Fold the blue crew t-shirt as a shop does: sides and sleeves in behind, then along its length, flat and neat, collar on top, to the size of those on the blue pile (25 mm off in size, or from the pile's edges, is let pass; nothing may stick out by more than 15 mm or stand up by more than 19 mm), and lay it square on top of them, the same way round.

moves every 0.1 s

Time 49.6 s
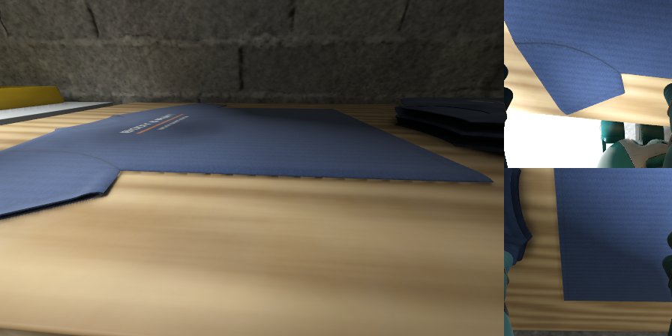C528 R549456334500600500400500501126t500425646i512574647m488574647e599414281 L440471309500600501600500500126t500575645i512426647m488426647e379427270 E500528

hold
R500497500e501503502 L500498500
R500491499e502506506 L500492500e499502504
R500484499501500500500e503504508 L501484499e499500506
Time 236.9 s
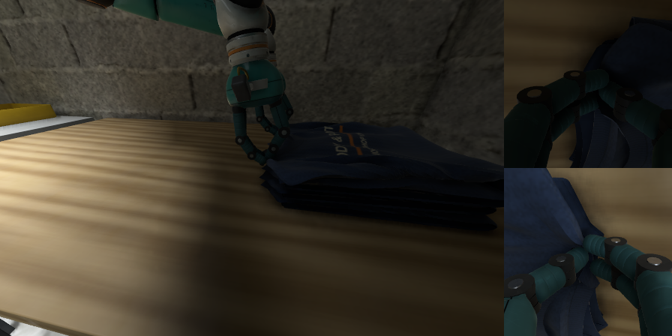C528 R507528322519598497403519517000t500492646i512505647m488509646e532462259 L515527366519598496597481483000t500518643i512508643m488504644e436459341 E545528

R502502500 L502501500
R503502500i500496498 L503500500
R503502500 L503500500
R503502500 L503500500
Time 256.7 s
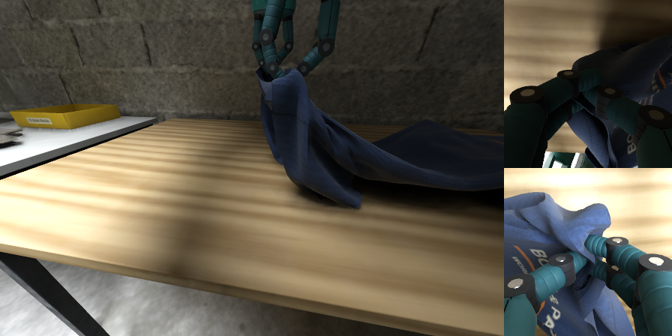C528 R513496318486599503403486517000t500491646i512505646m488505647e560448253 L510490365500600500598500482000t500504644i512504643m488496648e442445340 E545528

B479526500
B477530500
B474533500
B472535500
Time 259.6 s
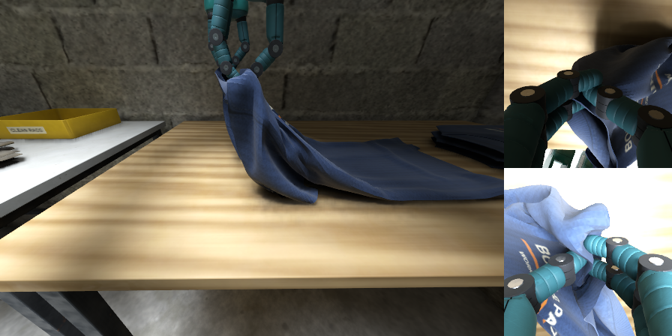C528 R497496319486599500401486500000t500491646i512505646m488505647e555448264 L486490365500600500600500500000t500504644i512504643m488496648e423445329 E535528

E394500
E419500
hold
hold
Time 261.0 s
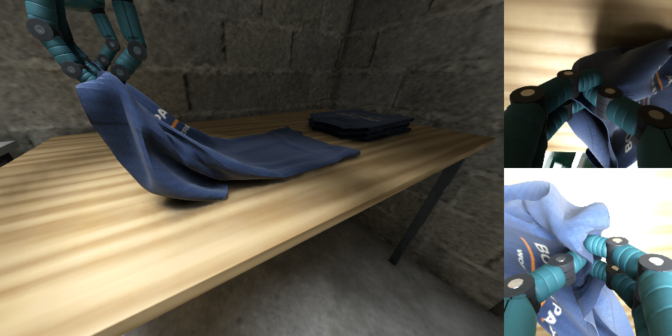C528 R454497309486599494412485455000t500491646i512505646m488505647e531449285 L424491345500600500589500545000t500504644i512504643m488496648e385446283 E508528

R495505504501501503500 L494508504
R494507505501500503500 L492509504501500500500
R492508505502500503500 L491510505501500500500
R491509505502501504500 L490511506502500501500
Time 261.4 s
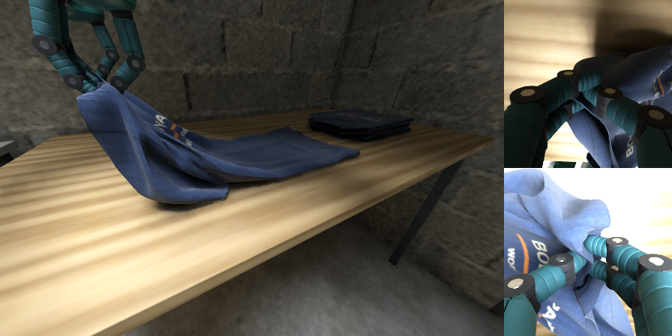C528 R451501311481598497412482456000t500491646i512505646m488505647e531451285 L420495347499600502589500545000t500504644i512504643m488496648e384447283 E508528

R491510506502501504500 L489512507
R491511507502501505500 L488513507502500501500
R489511506502501505500 L488514506
R488512506502501505500 L487515506502500501500
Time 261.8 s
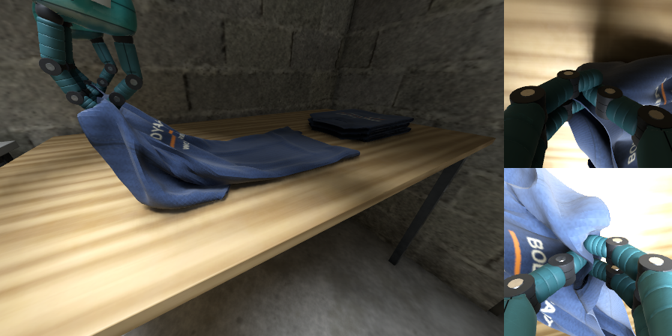C528 R447505314475597500413477456000t500491646i512505646m488505647e530455285 L415500350498600504589500545000t500504644i512504643m488496648e383449282 E508528

R488513506502501505500 L487516506502500501500
R488514506503501506500 L486517506502500501500
R488514506503501506500 L486517506502500501500
R487514506502501506500 L486517505502500501500
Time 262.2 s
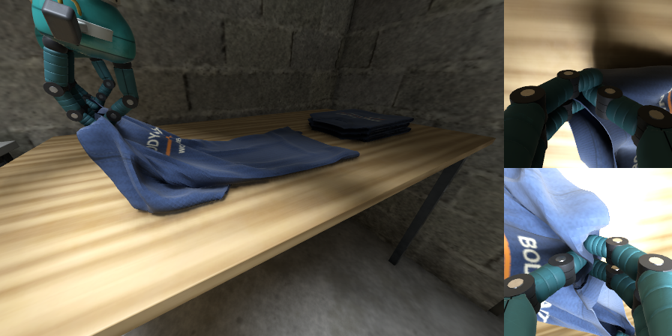C528 R441511317466594504415471457000t500491646i512505646m488505647e529460285 L409509353496600507589500546000t500504644i512504643m488496648e381452281 E508528

R487515506502501505500 L486517505502500501500
R487515505502501505500 L485517505502500501500
R486515504502501505500 L486518505502500501500
R486515505502502504500 L486518504502500501500
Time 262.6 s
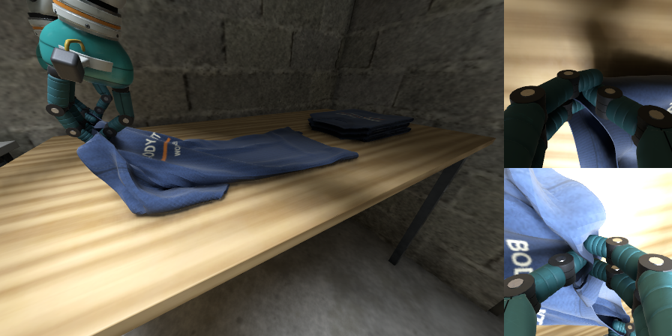C528 R436517319461592507416467457000t500491646i512505646m488505647e526465284 L403515355495599509589500546000t500504644i512504643m488496648e380454280 E508528

R486516504502502504500 L486518503502500501500
R486516504502501504500 L486518502
R487515504502501504500 L487517503501500501500
R488515503502502504500e492507496 L487517503502500501500
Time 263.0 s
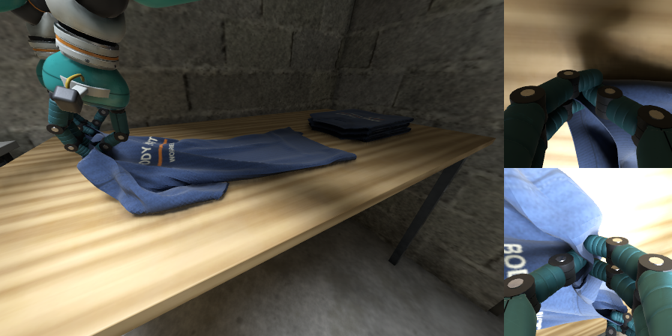C528 R429525321455589510417463458000t500491646i512505646m488505647e522470281 L397524357494599512589500546000t500504644i512504643m488496648e379457280 E508528

R487515502502501503500 L487516502
R488514502501501503500 L488515501501500501500
R488514501501501503500 L489515501501500501500
R490512502502501503500 L490514501502500501500
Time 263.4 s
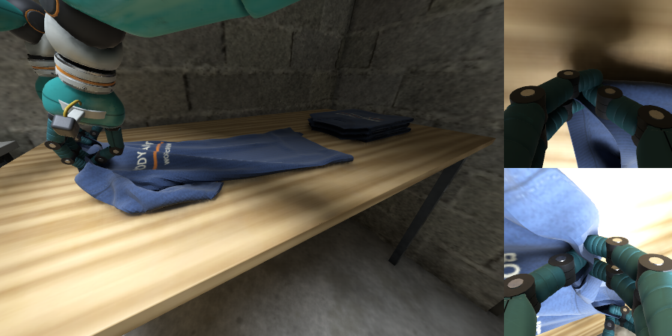C528 R424531322452587513418460458000t500491646i512505646m488505647e517473278 L392531358493599513589500546000t500504644i512504643m488496648e378460279 E508528

R490511501502501503500 L491512501
R491510501501501502500 L492510500
R493510501501501502500 L493509500501500501500
R494508501 L494508500
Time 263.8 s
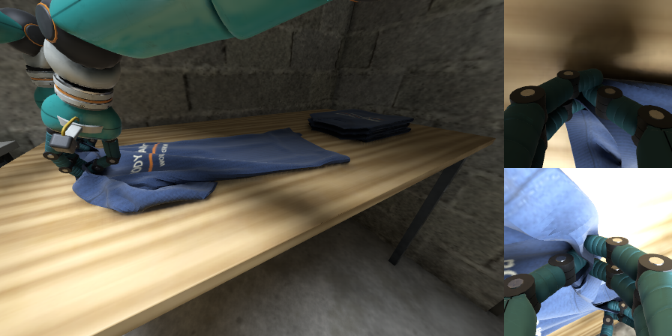C528 R420535323449585515419459458000t500491646i512505646m488505647e514477276 L389535358492599515589500546000t500504644i512504643m488496648e378462278 E508528

R495506501 L495507500
R496503500500500501500 L497504500
R498502500 L499503500
R499502500
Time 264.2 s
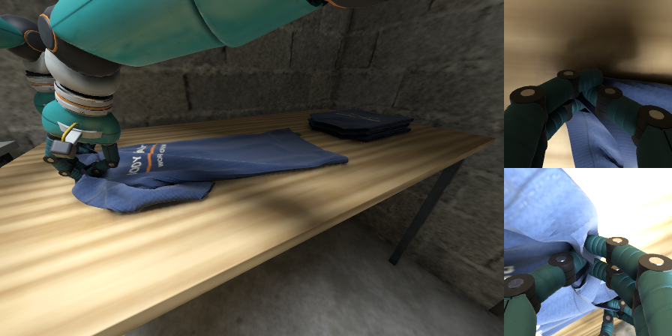C528 R419537323448584515419458459000t500491646i512505646m488505647e512478274 L387537358492599515589500546000t500504644i512504643m488496648e378463278 E508528

hold
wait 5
Rt500523487i500484492m500483491 Lt500483489i500508495m500519489
Rt500508494i500498497m500497496 Lt500498496i500493500m500503495
Rt500490499i500513500m500513499 L499500500t500515500i500483502m500484498
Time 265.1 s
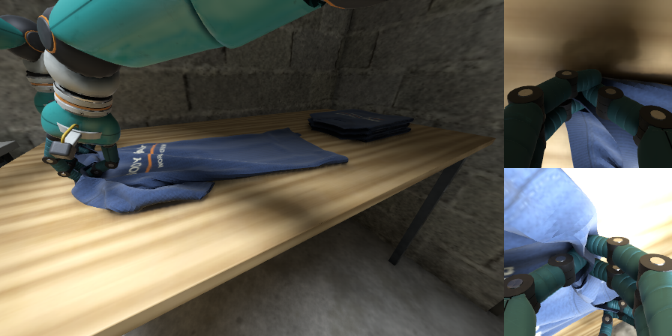C528 R419537323448584515419458459000t500491645i512506646m488506646e511478274 L387537358492598515589500546000t500504643i512501643m488495647e378463278 E508528

Rt500484500i500518500m500518500 Lt500518502i500477503m500484499
Rt500482501i500519501m500519501 Lt500523503m500477500
Rt500489501i500511501m500512501 Li500482502m500485500
Rt500496500i500504500m500504500 Lm500492500
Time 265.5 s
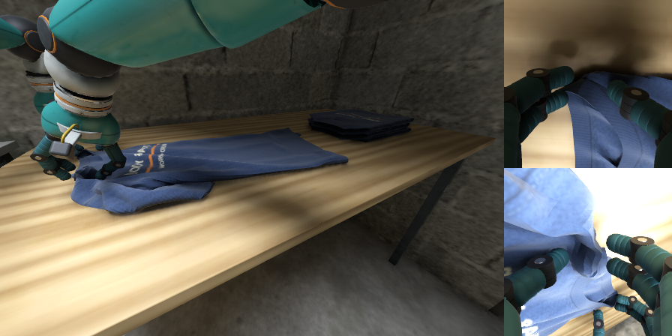C528 R419537323448584515419458459032t500475646i512523647m488524647e511478274 L387537358492598515589500546030t500525645i512480646m488476646e378463278 E508528

Rt500501500 Lt500502500
Rt500501500
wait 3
R500499500 L500499500
R500498500 L499499500
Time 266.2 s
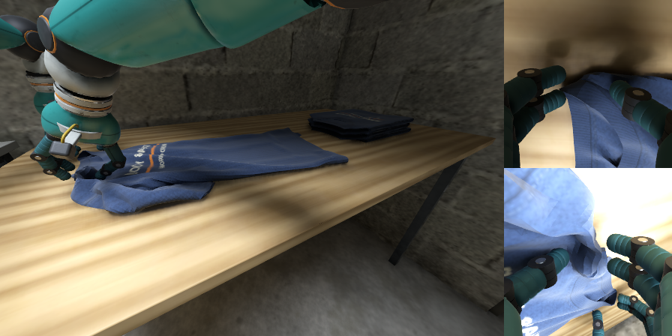C528 R419537323448584515419458459032t500475646i512524646m488524647e511478274 L387537358492599515589500546037t500527646i512474646m488473646e378463278 E508528

R499497500 L498498499
R499496500 L496497498
R499495499 L495496498
R499494499 L495496498
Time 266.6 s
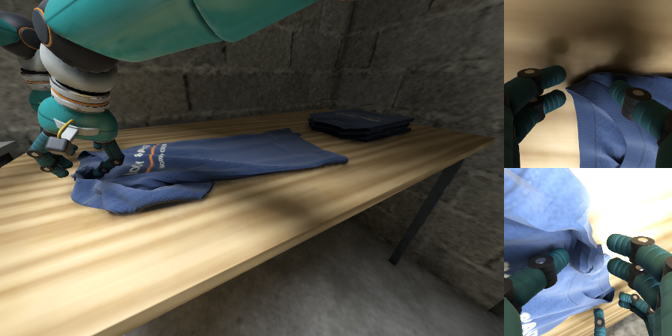C528 R418536323448584515419458459032t500475646i512524646m488524647e511477274 L386536357492598515589500546037t500527646i512474646m488473646e377462277 E508528

R498494499 L495496498
R498495499 L495496498
R499496499 L496497499
R499497500 L498498499
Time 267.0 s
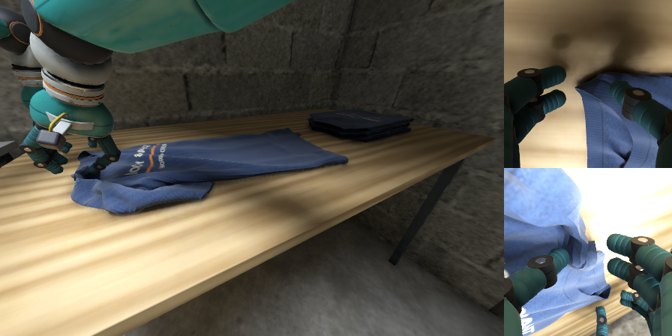C528 R418533322448584515419458459032t500475646i512524646m488524647e511476274 L384534357492598515589500546037t500527646i512474646m488473646e376461276 E508528

R500496500 L499497499
R502496500 L500496499
R505493500500500499500 L501492500
R507490500499500498500 L502488500499500499500
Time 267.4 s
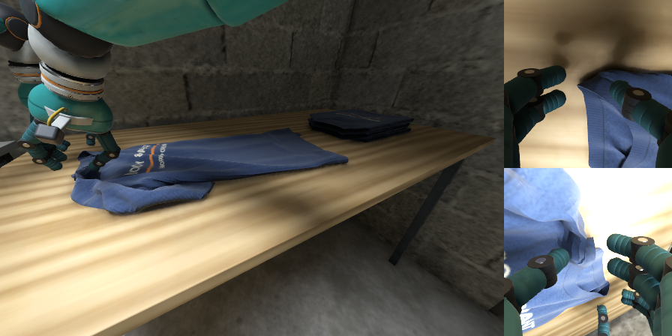C528 R419531322449584515419458459032t500475646i512524646m488524647e513475275 L384532356492598515589500546037t500527646i512474646m488473646e376460276 E508528

R508486499499499497500 L502484499
R510483499499499497500 L503482498
R511480498499499496500 L504479497499500499500
R513479498499498496500 L504476498498500499500
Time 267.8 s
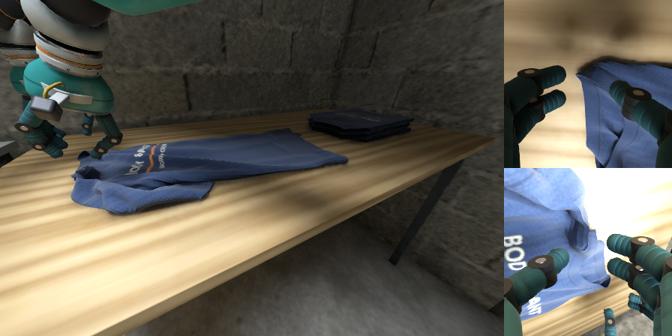C528 R423524322453587514418462458032t500475646i512524646m488524647e516470278 L385524355493599514589500546037t500527646i512474646m488473646e375457275 E508528

R513479498498498496500e508482507 L504476498498500499500
R513478500498499496500 L505476498498500499500e502488501
R512478499498499496500 L504477498
R512480498499499496500 L504478498499500499500
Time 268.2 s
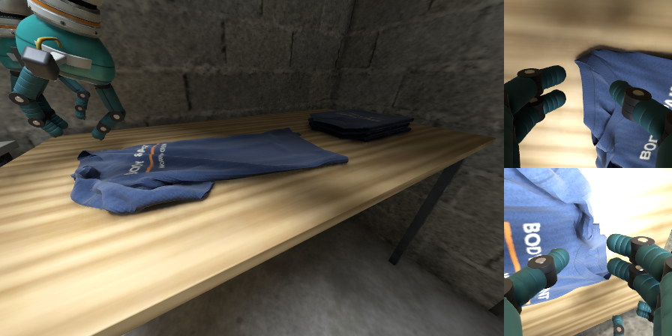C528 R428514321457590510416465458032t500475646i512524646m488524647e520463281 L387514354494599512589500546037t500527645i512474646m488473646e376452275 E508528

R511482499499499496500 L503480498498500499500
R509485499499499497500 L502482499
R507488500499499498500 L502487499
R505492500499499498500 L502491499
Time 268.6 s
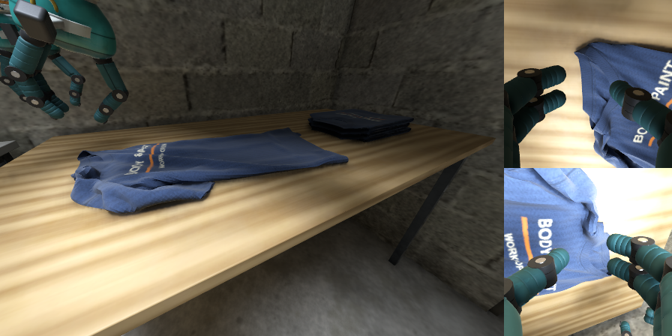C528 R433507320461592509415468457032t500475646i512524646m488524647e522458282 L388506354495599510589500546037t500527645i512474646m488473646e376450275 E508528

R502496499 L501495500
hold
hold
hold
R503500501500499500500t500492500i500508500m500508500 L502500499499499500500t500509500i500491500m500492500
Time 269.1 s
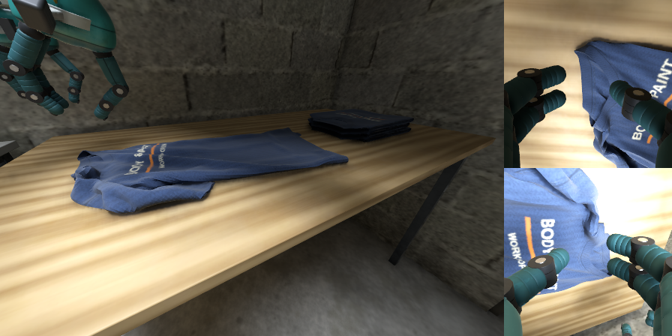C528 R433506320462592508415469457032t500475646i512524646m488524647e522458282 L388505353495599510589500546037t500527645i512474646m488473646e376450275 E508528

R506500502500498499500t500488500i500512500m500511500 L504500498499498500500t500517500i500483500m500484500
R511501504500497499500 L507501496500497500500
R516501506501495499500 L510501494500495499500i500490500
R521501507501493498500t500498500 L513501492500493499500
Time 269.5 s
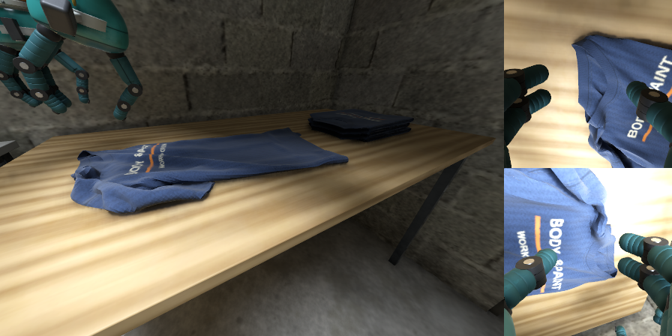C528 R438507322463593507417471452053t500464646i512534647m488534647e525458283 L391505352495599509587500550067t500543646i512458647m488459646e376449275 E508528

R525501508501492498500 L516501490500492499500
R530502510502490497500 L519501489499491499500
R534503512502489497500 L521501487499489499500
R537502513502488496500 L524501486499488499500
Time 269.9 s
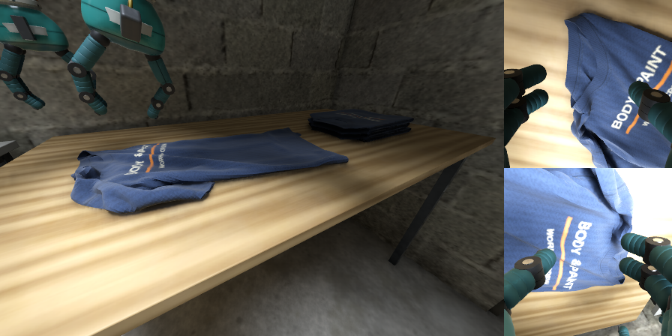C528 R450507326466594504424475440054t500464646i512535646m488535647e535459287 L399505347495600508579499562069t500544645i512458647m488458646e375449273 E508528

R540502513502487496500e526498506 L525502485499487499500
R542503514502486496500e527498505 L527502484499487499500
R545503515502486496500e526500505 L528502483500486498500
R546503515502485495500e526501503 L530502483500485498500
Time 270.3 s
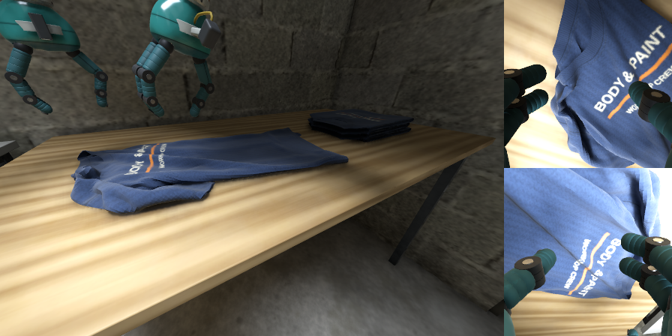C528 R469509331471596501437481425054t500464646i512535646m488535647e547459289 L410506340495600506565498576069t500544645i512457647m488458646e375448273 E508528

R548503516502484495500e525500502 L530502482499484498500
R549503516502484495500e524500501 L531502481498484499500
R549503517502484495500e523499499 L532502481499484499500
R550503517502484495500e522499499 L532502481499484498500
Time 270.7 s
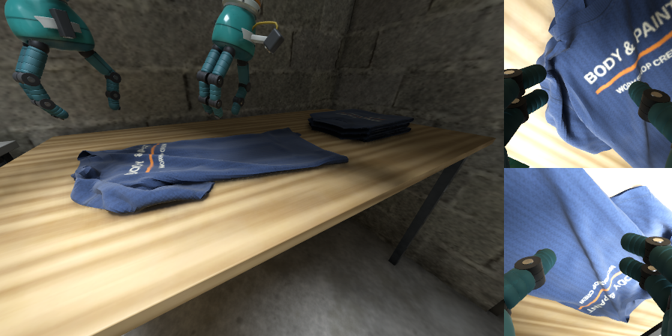C528 R490510338479598497455488411054t500464646i512535646m488535647e558459289 L424507332495600505545498589069t500544645i512457647m488458646e376448274 E508528

R550503516502484495500e521499499 L531502481499484498500
R549503516503484495500e520499498 L531502482499484499500
R548503516503484495500e518498498 L531502482499484499500
R547504516502485495500e516498497 L530502482499485498500
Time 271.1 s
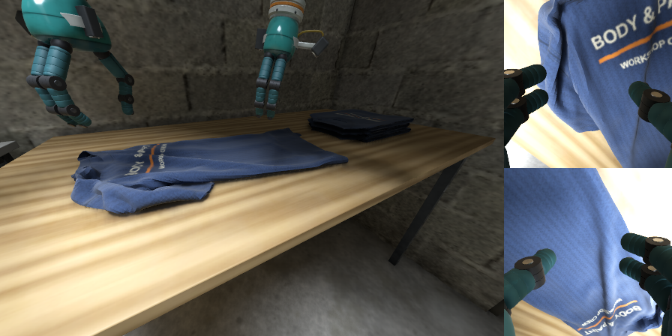C528 R512511345486599497477494403054t500464646i512535646m488535647e567459288 L437508323497600503522498597069t500544645i512457647m488458646e379449278 E508528

R545504515502485496500 L529502482499486498500
R543502514503486496500 L527501484499486499500
R541503513502486496500 L526502484499486499500
R537502513502487496500 L524502485499488499500
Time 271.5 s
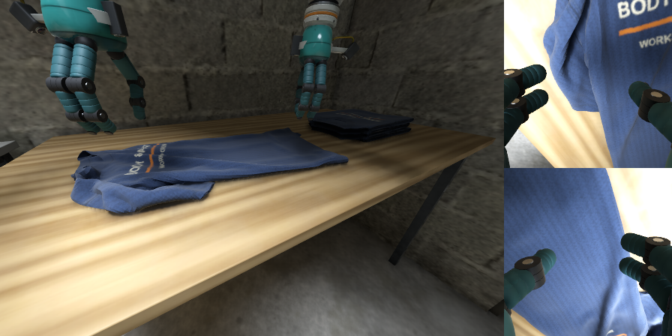C528 R532513351493600497499497400054t500464646i512535646m488535647e573459288 L449509316498600501501499600069t500544645i512457647m488458646e383450283 E508528

R534502512502489496500 L522501487499489499500
R531502510502490497500 L520501488499490499500
R527502508501491497500 L517501490500491499500e510499508
R522502507501493498500 L514501492500493499500e508497506
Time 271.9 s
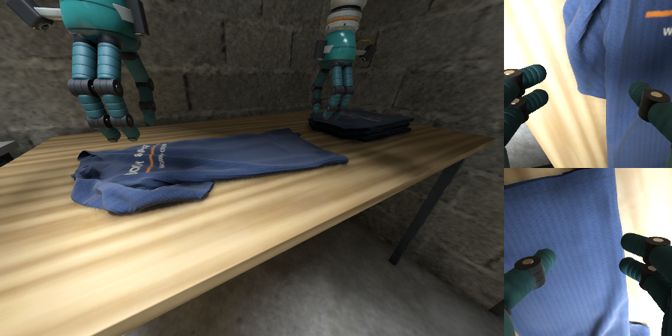C528 R544513355497600499513499401054t500464646i512535646m488535647e575459287 L457510311499600500487499599069t500544645i512457647m488458646e388451287 E508528

R518501506501494498500 L511501493499494499500
R513501504501496498500 L508500495499496499500
R507501503501498499500 L505500497500498500500
hold
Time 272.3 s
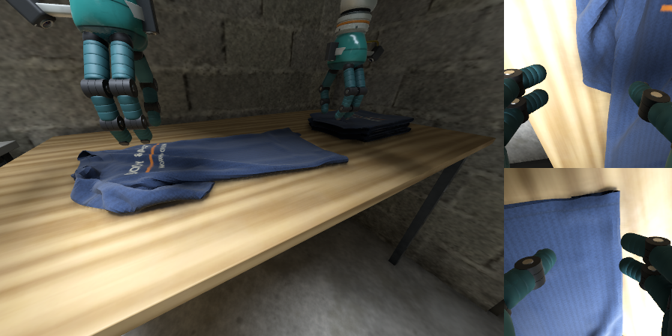C528 R552514357500600500521500402054t500464646i512535646m488535647e576459287 L462510308500600500479500598069t500544645i512457647m488458646e390450289 E508528

R501500500
hold
hold
hold
B500499501
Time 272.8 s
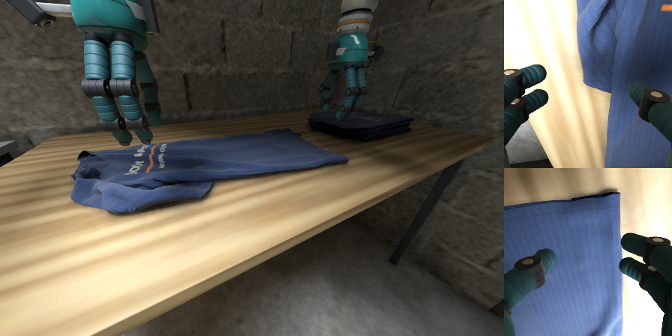C528 R552514357500600500521500402054t500464646i512535646m488535647e577459287 L462510308500600500479500598069t500544645i512457647m488458646e390450289 E508528

R501500499 B501499502
R502500498 L501500500 B501498504
R503500497500501500500 L501500501500501500500 B501497505
R503500496500502500500 L501500501500502500500 B502496506
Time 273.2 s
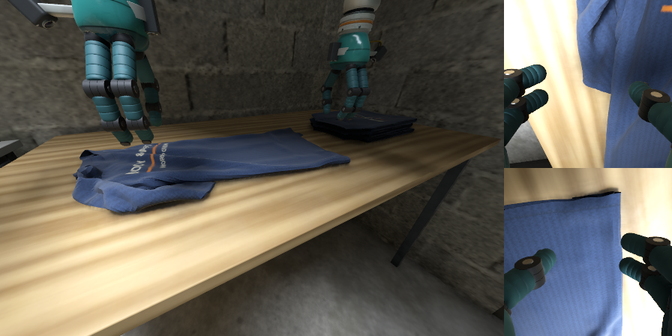C528 R553514356500600500520500402054t500464646i512535646m488535647e578459286 L462510308500600500480500598069t500544645i512457647m488458646e390450289 E508528

R504500495500502500500 L502500500500502500500 B502495508
R504500495500502500500 L502500501500502500500 B502494510
R505500494500502500500 L501500501500502500500 B503493511
R506499493500502500500e511496496 L501500501500502500500 B503493512
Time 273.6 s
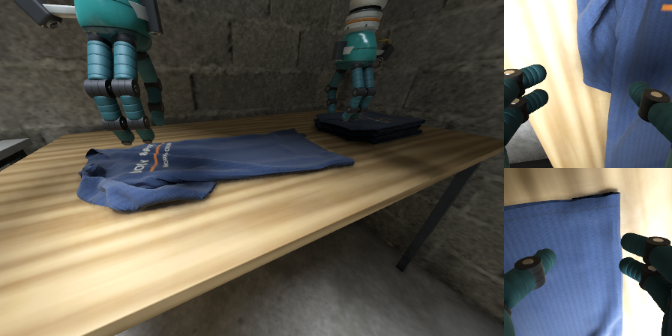C528 R554514353500600500517500401054t500464646i512535646m488535647e583459284 L462510309500600500483500599069t500544645i512457647m488458646e391451290 E508528

R506500493500503500500 L502500501500503500500 B503492513
R506500492500503500500 L502500501500503500500 B504491515
R507501490499503500500 L502500501500503500500 B504490516
R508500490499503500500 L502500502500503500500 B504490517
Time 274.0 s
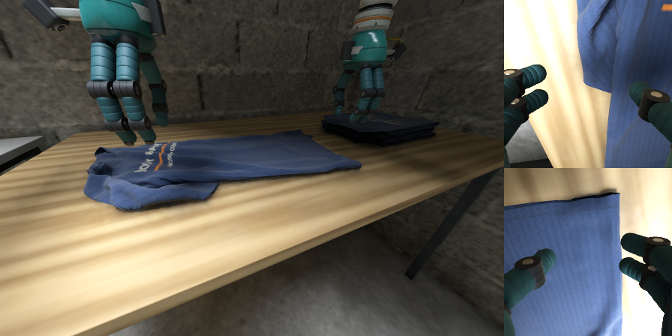C528 R557514350500600500513500401054t500464646i512535646m488535647e588458283 L463510309500600500487500599069t500544645i512457647m488458646e392451290 E508528

R508500489500504501500 L502500502500504500500 B504489518
R507500489500504501500 L502500501500504500500 B505489519
R508500488500504500500 L503500501500504500500 B505488520
R508500488500504500500 L503500502500504500500 B505487521
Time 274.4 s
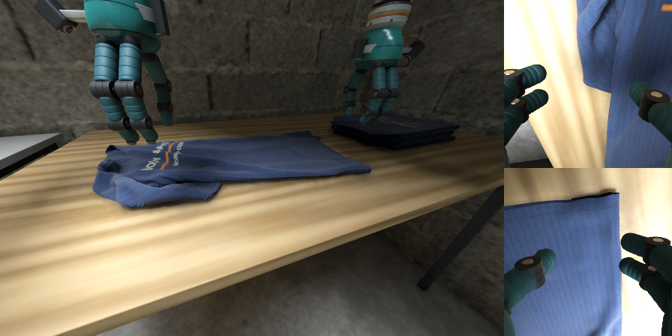C528 R561514345500600500506500400054t500464646i512535646m488535647e595458278 L464510310500600500494500600069t500544645i512457647m488458646e393451291 E508528

R508500487500504500500 L503500501500504500500 B506487521
R508500486500505500500 L504500501500505500500 B506487522
R508500486499505500500 L503500502500505500500 B506486523
R508500485499505500500 L503500501500505500500 B506486524
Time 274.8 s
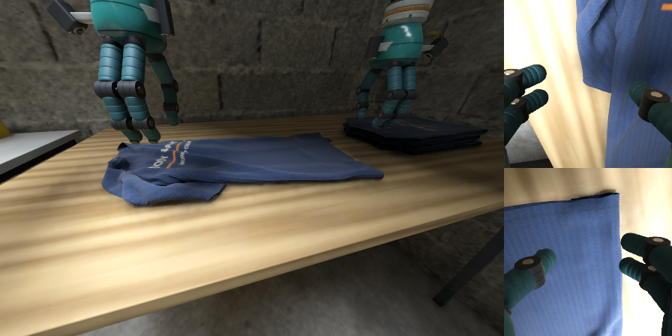C528 R564514338500600500499500400054t500464646i512535646m488535647e601458274 L466510310500600500501500600069t500544645i512457647m488458646e394452292 E508528

R508500484500504500500 L503500501500504500500 B506486524
R508500485500504500500 L503500501500505500500 B506485524
R507500485500505500500 L503500501500505500500 B506485524
R508500484499505500500 L504500501500505500500 B506485524
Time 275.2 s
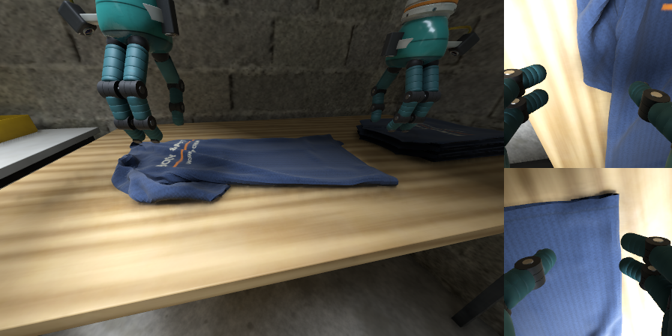C528 R567514333500600501493501400054t500464646i512535646m488535647e608458270 L467510311500600500507500600069t500544645i512457647m488458646e395452293 E508528

R507500483499505500500e513495488 L504500501500505500500 B506485524
R506500484500505500500 L503500501500505500500 B506485525
R506500484500505500500 L503500501500505500500 B506486525
R506500484500505501500 L504501501500505500500 B506486524
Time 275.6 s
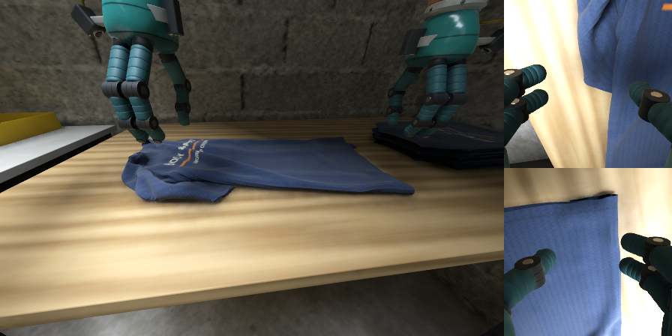C528 R570514324500600500484500401054t500464646i512535646m488535647e613457264 L468510311500600500516500599069t500544645i512457647m488458646e396452294 E508528

R506499484500505501500 L504500501500505500500 B507485524
R505500484499504500500 L503500501500504500500 B507485524
R505501484499504500500 L503500501500504500500 B506486523
R504500484500505500500 L503500501500504500500 B505487522
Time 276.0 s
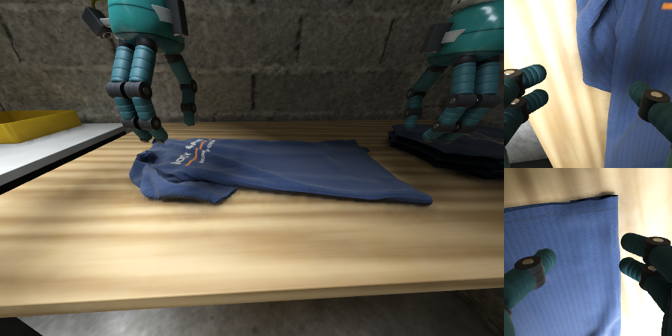C528 R572514317500600500478500403054t500464646i512535646m488535647e618456258 L470510312500600500522500597069t500544645i512457647m488458646e398453295 E508528

R504499485500505500500 L503500500500504500500 B505487522
R504500485500504500500 L503500500500505500500 B505487521
R504501486500504500500 L503500501500505500500 B505488520
R503500487500504500500 L503500501500504500500 B505488519
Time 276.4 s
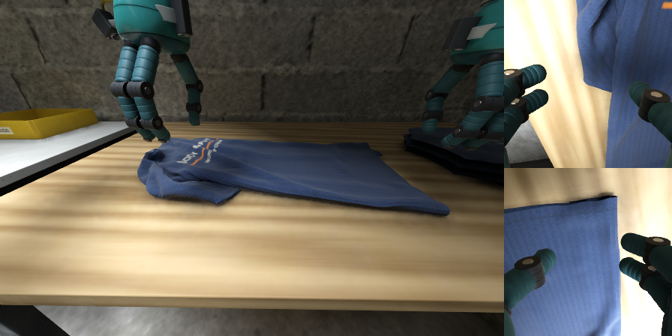C528 R574514311500600501471501404054t500464646i512535646m488535647e621455254 L471510312500600500529500596069t500544645i512457647m488458646e399453296 E508528

R502499488499503500500 L502500500500503500500 B505489519
R502500488499503500500 L502500500500503500500 B505490518
R502500488500503500500 L502500500500503500500 B504490516
R501500489500503500500 L502500500500503500500 B504491515
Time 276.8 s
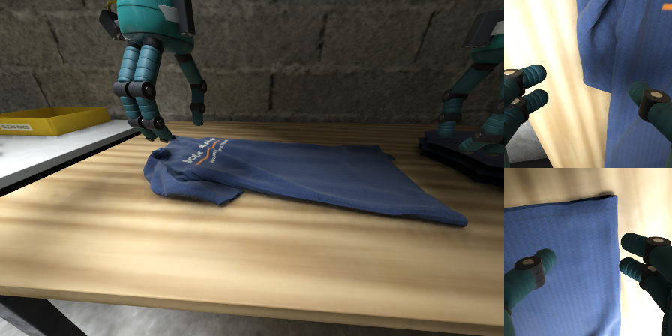C528 R575514306500600500467500406054t500464646i512535646m488535647e624454250 L472510312500600500533500594069t500544645i512457647m488458646e400453296 E508528

R501500490500503500500 L502499500500503500500 B503491514
R501500492500503500500 L501500501500503500500 B503492513
R501500492500502500500 L502500500 B503493511
R501500493499502500500 L502500500500502500500 B503494510
